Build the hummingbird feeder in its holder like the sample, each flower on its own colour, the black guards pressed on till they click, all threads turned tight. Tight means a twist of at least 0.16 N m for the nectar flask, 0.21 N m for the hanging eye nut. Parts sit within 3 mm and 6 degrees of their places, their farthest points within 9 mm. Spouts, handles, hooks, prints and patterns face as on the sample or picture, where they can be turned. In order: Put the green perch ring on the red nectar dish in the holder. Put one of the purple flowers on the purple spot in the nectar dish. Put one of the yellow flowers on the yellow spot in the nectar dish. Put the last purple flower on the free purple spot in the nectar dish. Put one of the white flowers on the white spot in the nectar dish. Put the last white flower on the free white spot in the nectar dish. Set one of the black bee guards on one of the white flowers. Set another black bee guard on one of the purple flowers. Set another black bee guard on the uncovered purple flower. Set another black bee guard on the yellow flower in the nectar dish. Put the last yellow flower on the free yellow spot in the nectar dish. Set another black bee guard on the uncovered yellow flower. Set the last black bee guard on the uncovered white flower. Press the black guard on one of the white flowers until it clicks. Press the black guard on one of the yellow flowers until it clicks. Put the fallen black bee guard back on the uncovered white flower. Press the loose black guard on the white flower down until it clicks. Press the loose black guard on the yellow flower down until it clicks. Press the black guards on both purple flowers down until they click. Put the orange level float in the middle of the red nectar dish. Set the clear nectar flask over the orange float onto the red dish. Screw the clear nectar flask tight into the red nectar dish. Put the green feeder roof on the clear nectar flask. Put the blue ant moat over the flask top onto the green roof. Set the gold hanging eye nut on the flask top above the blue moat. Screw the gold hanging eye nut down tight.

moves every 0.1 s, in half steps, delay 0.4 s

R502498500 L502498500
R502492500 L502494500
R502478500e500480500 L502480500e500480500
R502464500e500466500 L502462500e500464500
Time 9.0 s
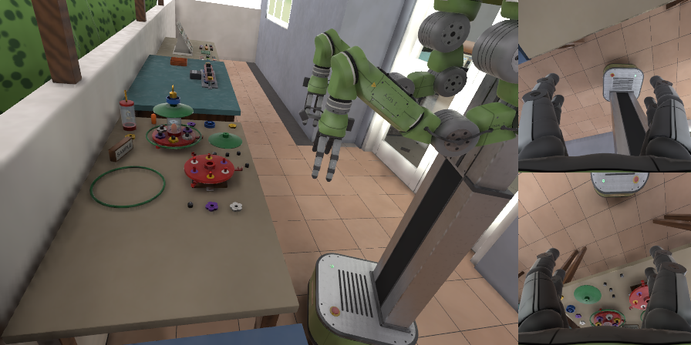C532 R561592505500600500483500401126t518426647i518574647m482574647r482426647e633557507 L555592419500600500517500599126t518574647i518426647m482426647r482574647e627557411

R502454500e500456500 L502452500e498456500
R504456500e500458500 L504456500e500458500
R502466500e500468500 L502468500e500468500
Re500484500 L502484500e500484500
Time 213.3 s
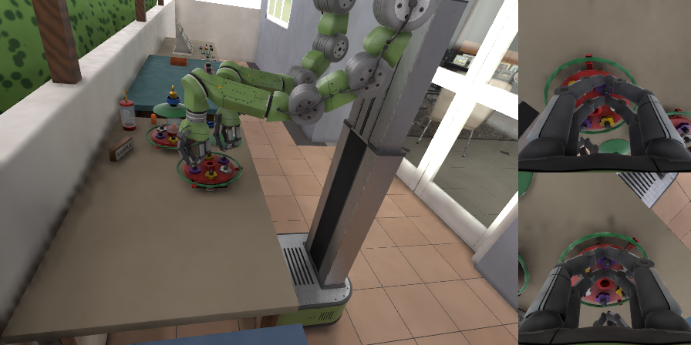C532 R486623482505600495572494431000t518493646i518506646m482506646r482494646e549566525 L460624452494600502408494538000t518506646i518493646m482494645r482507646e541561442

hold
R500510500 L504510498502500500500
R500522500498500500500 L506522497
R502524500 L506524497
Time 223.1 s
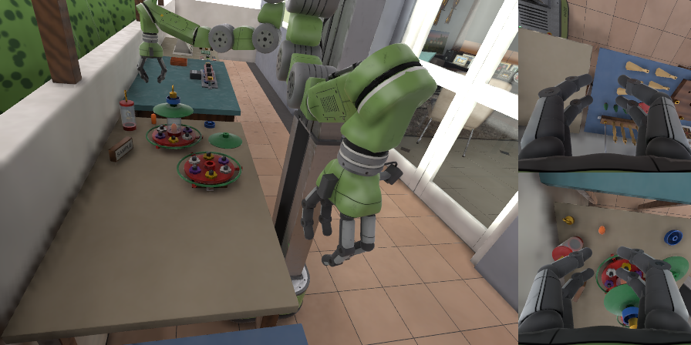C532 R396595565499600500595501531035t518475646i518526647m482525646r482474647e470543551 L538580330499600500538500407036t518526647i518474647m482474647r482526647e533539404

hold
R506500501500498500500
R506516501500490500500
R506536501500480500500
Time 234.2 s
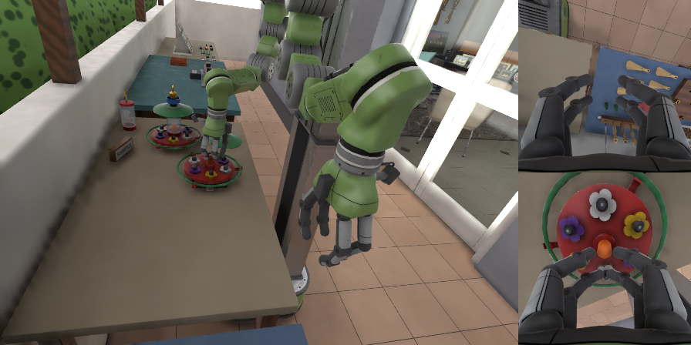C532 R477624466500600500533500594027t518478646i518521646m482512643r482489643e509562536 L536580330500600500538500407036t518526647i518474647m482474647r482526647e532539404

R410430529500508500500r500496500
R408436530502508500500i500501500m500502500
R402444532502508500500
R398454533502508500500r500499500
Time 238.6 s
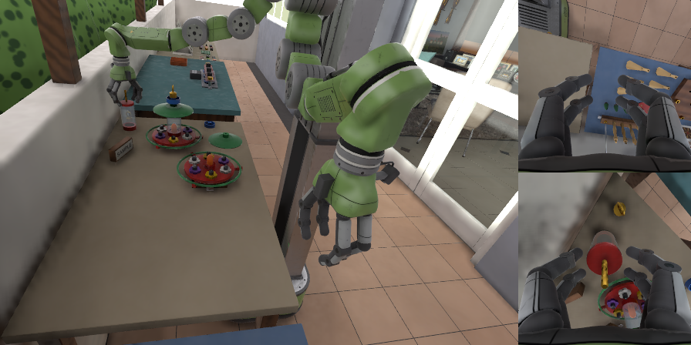C532 R371618548500600501567499574062t518461646i518539646m482539647r482461647e447539545 L536580330500600500538500407036t518526647i518474647m482474647r482526647e532539404

hold
hold
hold
R502498504
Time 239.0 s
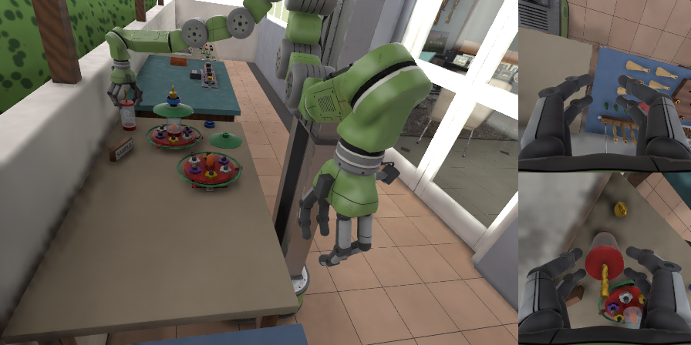C532 R371620548500600500567500574062t518461646i518539646m482539647r482461647e447540545 L536580330500600500538500407036t518526647i518474647m482474647r482526647e532539404

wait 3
Rt500505500i500494500m500494500r500506500
R502500502t500510500i500489500m500490500r500510500
Rt500506500i500491499m500491499r500509499
Rt500501500i500499500m500499500r500501500
Rt500503500i500497500m500497500r500500501
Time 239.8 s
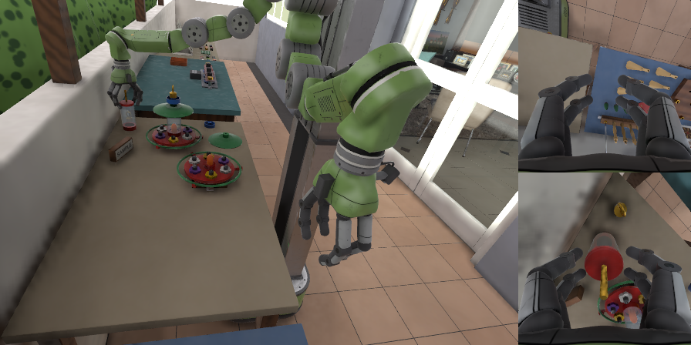C532 R371620548500600500567500574062t518461646i518539646m482539647r482461647e447540545 L536580330500600500538500407036t518526647i518474647m482474647r482526647e532539404

Rt500509498i500487497m500487497r500513497
Rt500518495i500474492m500474492r500527492
R502498500t500523492i500467487m500467487r500534487
R502490500i500469488m500469488r500532488
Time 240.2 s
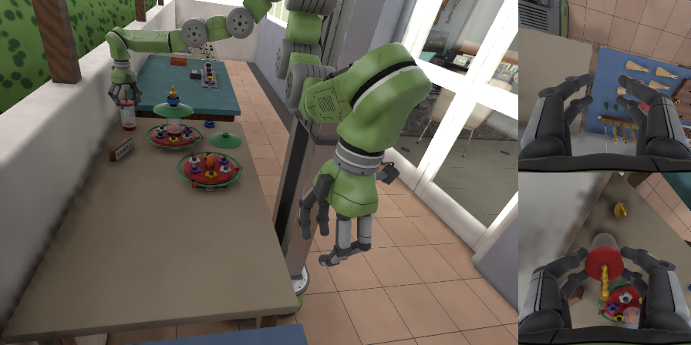C532 R371621548500600500567500574047t518468646i518531646m482531646r482468646e446540545 L536580330500600500538500407036t518526647i518474647m482474647r482526647e532539404

R502480500t500520493i500471489m500471489r500530489
R502468502t500518495i500474491m500474491r500527491
R504460500t499516495i500476492m500476492r500525492
R511444489500496500500t499515496i500477493m500477493r500524493
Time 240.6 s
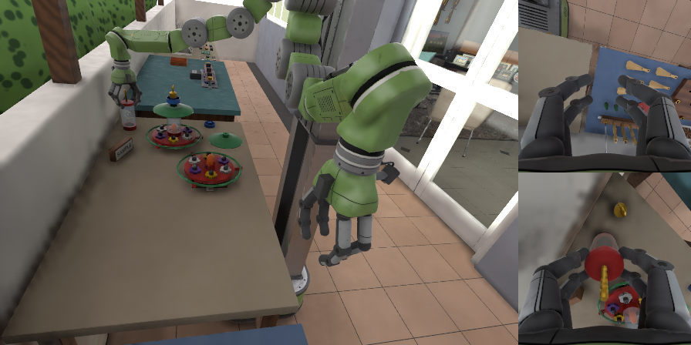C532 R371621548500600500567500574040t519472646i518528646m482528646r482471646e447540545 L536580330500600500538500407036t518526647i518474647m482474647r482526647e532539404

R521430476500494500500i500478493m500478493r500523493
R528412465498492500500r500522493
R530400461498490498500t500515496i500479494m500479494
R533394457500488498500t500514496
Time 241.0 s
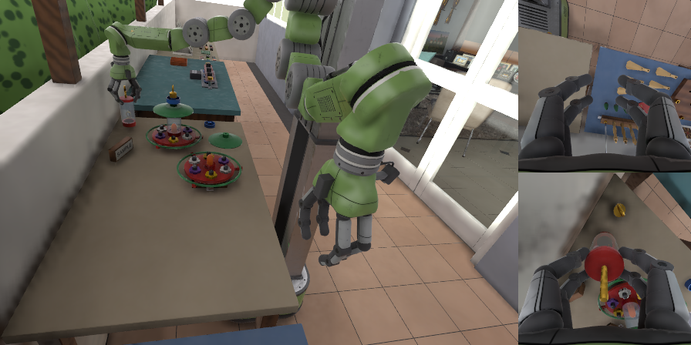C532 R371615548499600500567500574040t519472646i518527646m482528646r482471646e448540545 L536580330500600500538500407036t518526647i518474647m482474647r482526647e532539404

R535396453500490498500i500480494r500521494
R538400448500490498500m500480494
R542406442500490498500
R552426431500488498500
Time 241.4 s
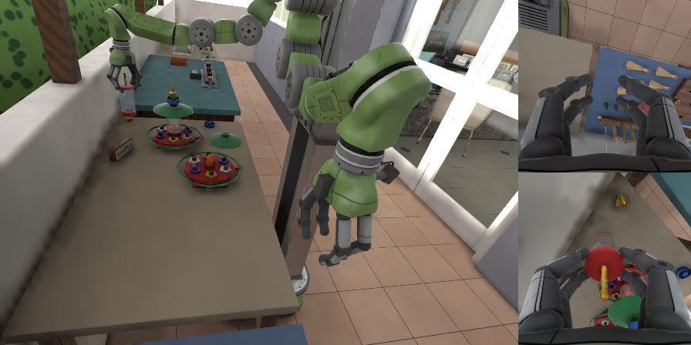C532 R375598542499600500563501578040t519472646i518528646m482528646r482471646e454538542 L536580330500600500538500407036t518526647i518474647m482474647r482526647e532539404

R559448420498488498500
R566472411498488498500
R569488405500490498500
R569498403500490498500
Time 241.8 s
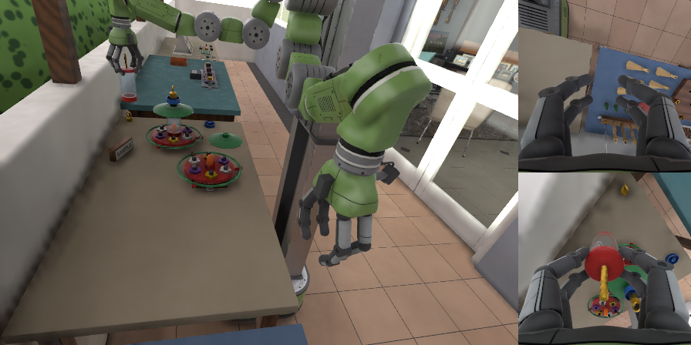C532 R383578531499600500557500582040t519472646i518528646m482528646r482471646e459532538 L536580330500600500538500407036t518526647i518474647m482474647r482526647e532539404

R569502405500490498500
R568512407498488498500
R566522409498488498500t499513496i501481494r501520494
R562534414498490498500
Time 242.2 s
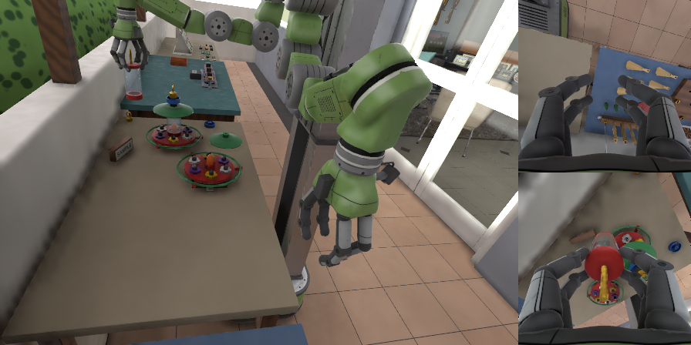C532 R395571513499600500550500587040t519472646i518528646m482528646r482471646e468530531 L536580330500600500538500407036t518526647i518474647m482474647r482526647e532539404

R556540424500490498500
R549540437500490500500t499514496i501480494m501480494r501521494
R538534450498490500500
R528524467498492500500i501479494m501479494r501521494
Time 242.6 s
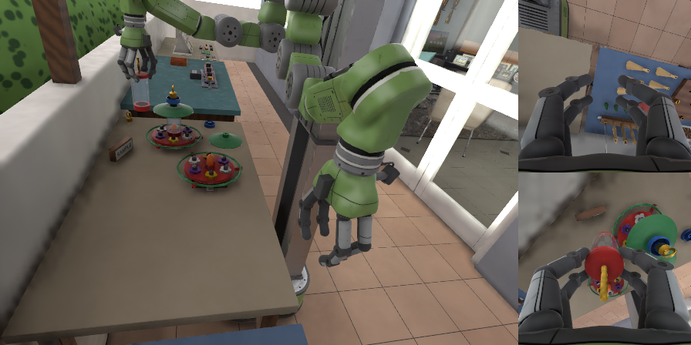C532 R409573493499600500543500590040t519472646i518528646m482528646r482471646e476533525 L536580330500600500538500407036t518526647i518474647m482474647r482526647e532539404

R518516478498494500500
R511506491498496500500
hold
hold
